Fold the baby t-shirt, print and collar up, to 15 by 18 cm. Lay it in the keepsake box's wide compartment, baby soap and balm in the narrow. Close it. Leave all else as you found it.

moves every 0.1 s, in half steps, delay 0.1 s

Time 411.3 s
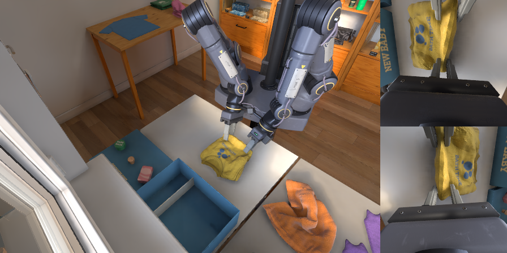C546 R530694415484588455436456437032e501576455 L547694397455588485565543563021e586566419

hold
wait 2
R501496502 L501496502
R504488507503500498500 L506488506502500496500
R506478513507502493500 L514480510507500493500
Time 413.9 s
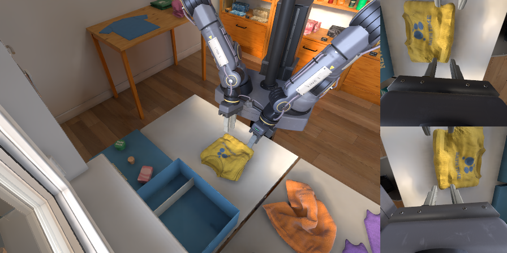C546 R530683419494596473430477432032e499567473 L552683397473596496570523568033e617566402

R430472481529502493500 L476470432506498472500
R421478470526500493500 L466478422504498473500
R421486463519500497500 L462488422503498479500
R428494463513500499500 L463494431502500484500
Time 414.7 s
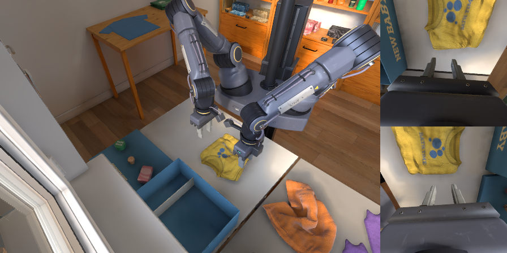C546 R503676408500600500428500430038e486576472 L540676371500600501572499569039e604577390

hold
R505510492 L496508505
R507522486 L491520508
R511532481 L485532510
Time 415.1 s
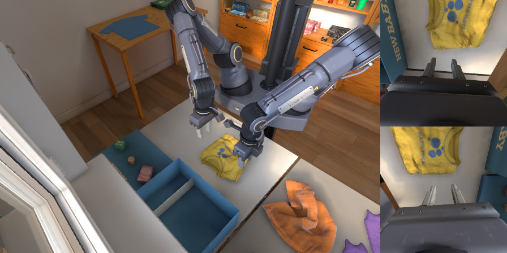C546 R504677408500600500428500430038e486576472 L539677371500600500572500570039e604577390

R511538481 L486538511
R509544485 L488544510
R507546488 L494548509
R506546494 L498548504
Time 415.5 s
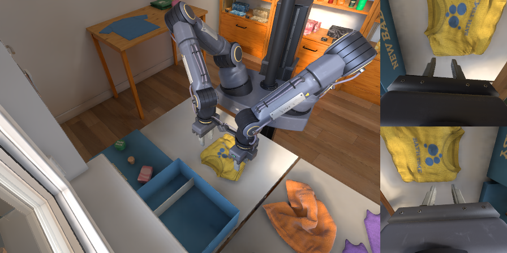C546 R505685404500600500428500430038e485581464 L536685373500600500572500570039e598580388

R503546501e489528476 L499544503
R501538502 L501538502
R501532502 L501530502
L501516502
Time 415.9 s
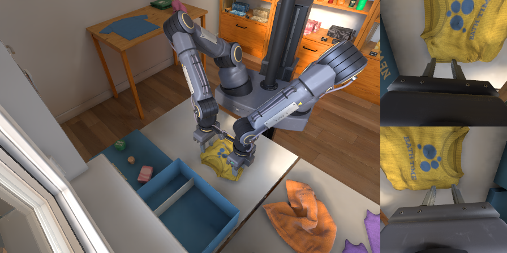C546 R506695403500600500428500430038e484586459 L536695373500600500572500569039e594585386

R501504502
hold
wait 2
R501502502 L501502502
R501508502 L501508502
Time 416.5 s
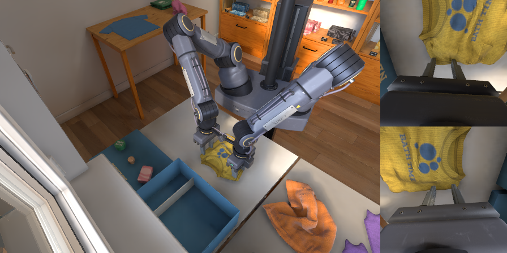C546 R506697403500600500428500430038e484587458 L536697373500600500572500570039e593586385

R501516502 L503516501
R501520502 L503520501
R501518502 L501518502
R501510502 L501512502
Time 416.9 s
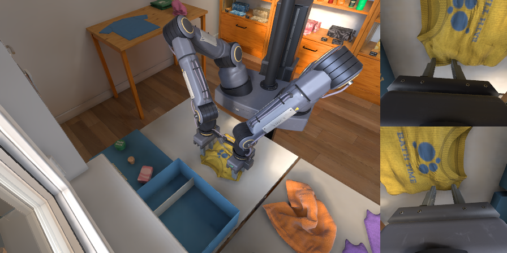C546 R506700403500600500428500430038e483589456 L536700373500600500572500570039e592587384

L501506502
L503506501499498498500
L503504501
hold
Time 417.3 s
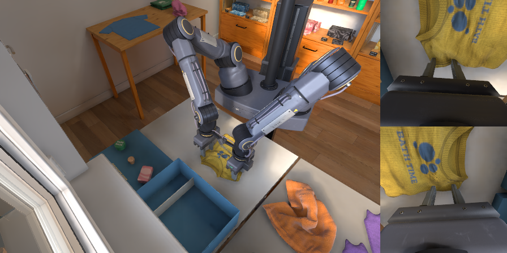C546 R506701403500600500428500430038e483589456 L536701373500600500572500570039e591588384

hold
hold
hold
R501504502 L501502502
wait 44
R499504503500500500492 L503502501500500500492
hold
R501502502
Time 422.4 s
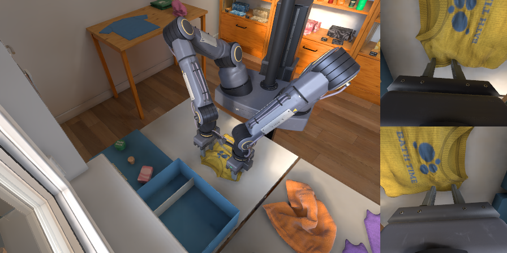C546 R506701403500600500428500430038e483589456 L536701373500600500571500570039e591588384

L501504502498500501492
R501504502501500502492
L502502499500500500492
R499502503500500500492
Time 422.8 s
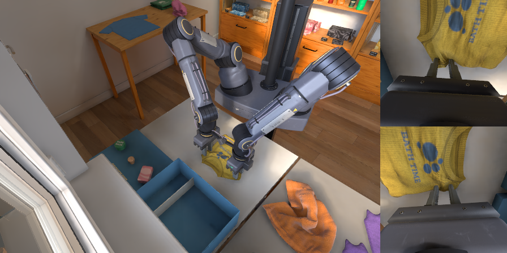C546 R506701403500600500428500430023e483589455 L536701373500600500571500570026e591588384

L500504500500500500492
R499504503500500500493
L503504501498500501495
R501504502501500502496 L503502501
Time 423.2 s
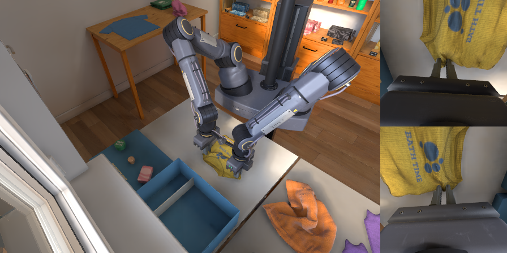C546 R506701403500600500428500430010e483589456 L536701373500600500572500570008e591588384

L503504501500500500497
R500504504500500500497
R500502504
hold
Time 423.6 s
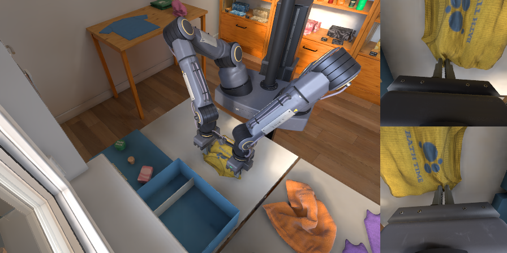C546 R506701403500600500428500430005e483589455 L536701373500600500572500570006e592588384

R501504502 L504502502499500498497
hold
L503504501
hold
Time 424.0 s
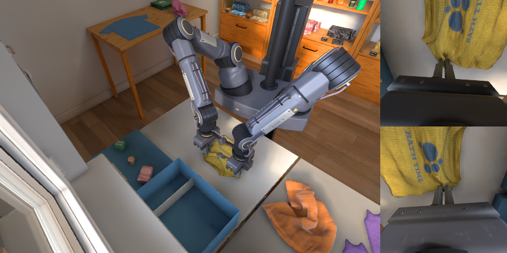C546 R506701402500600500428500430005e483589456 L536701373500600500572500570006e591588384

hold
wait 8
R500494504 L504494502
R502482506 L504484502
R503472505 L504474502
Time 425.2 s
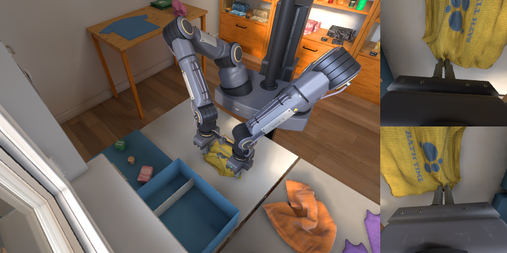C546 R506700403500600500428500430005e483589456 L536700373500600500572500570006e592588384

R503466505 L502466503
R505462504 L502462503
R503460505 L503460505
R504456507 L505456504
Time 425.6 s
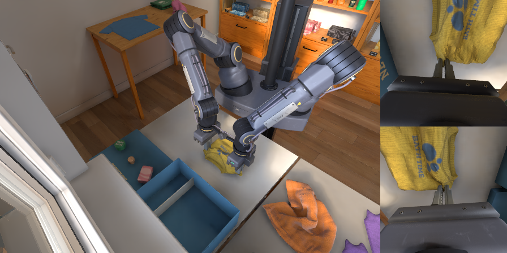C546 R507692404500600500428500430005e485584460 L536692374500600500572500570006e595583387

R505454508 L506454506
R508452509501500502500 L506450506
R506452510 L507450507
R506446510 L508446509
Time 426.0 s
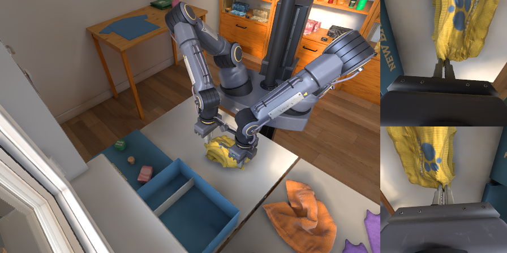C546 R508684405500600500428500430005e486580464 L537684374500600500572500570006e598580389

R508446512 L509446511
R511444514 L510444512
R513442516 L510442515
R512442519 L512442519
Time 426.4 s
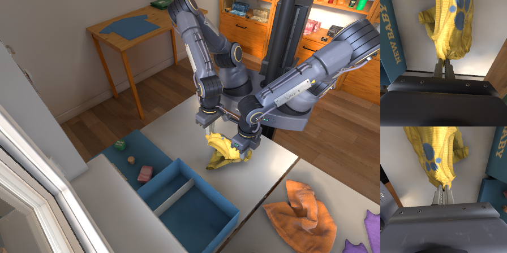C546 R510671408499600500428500430005e489573473 L539671377500600500572500570006e605573394

R514442522 L514442522
R515442524 L517442522
R517442522 L516442525
R518442524 L516442525
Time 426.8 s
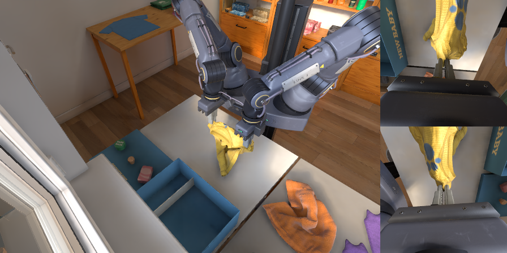C546 R513659412499600500428500430005e493568481 L542659381500600500572500570006e611568400

R518444524 L517446527
R519446526 L519446526
R519450526 L520450528
R520452528 L521452529
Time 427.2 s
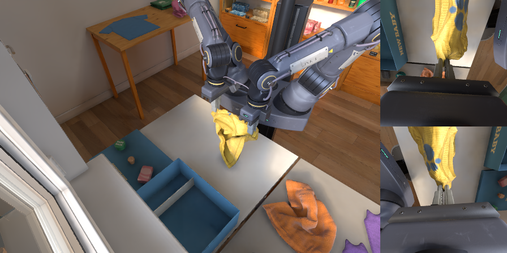C546 R516647417499600500428500430005e497564489 L546648387500600500572500570006e618564406

R521454529 L521454529
R522458531 L521456529
R522460531 L524458530
R523462533 L525462531
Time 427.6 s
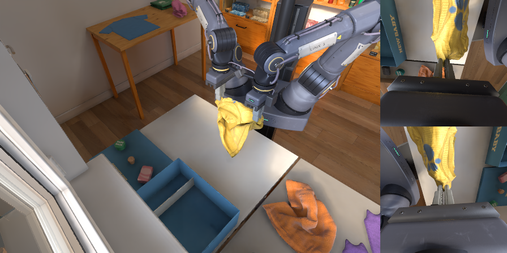C546 R520640422499600500428500430005e500562495 L549639392500600500572500570006e622562410

R525462531 L525462531
R525464531 L523466533
R522468531 L522468531
R521472529 L523472528
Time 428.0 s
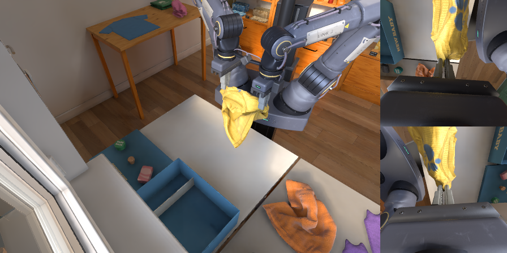C546 R525632429499600500428500430005e504560502 L554632398500600500572500570006e629560416

R523474528 L523472528
R522476526 L520476528
R518478524 L518480524
R517482522 L517482522
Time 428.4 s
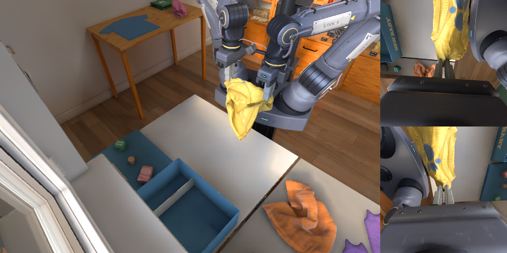C546 R529627434499600500428500430005e507559508 L558627404500600500572500570006e634559420

R515486519 L514484517
R508492512 L509490511
hold
hold
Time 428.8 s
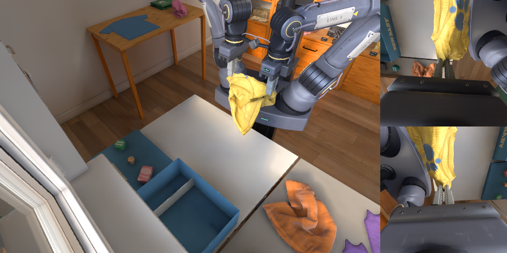C546 R531624437499600500428500430005e509559511 L561624407500600500572500570006e637559423

hold
hold
hold
hold
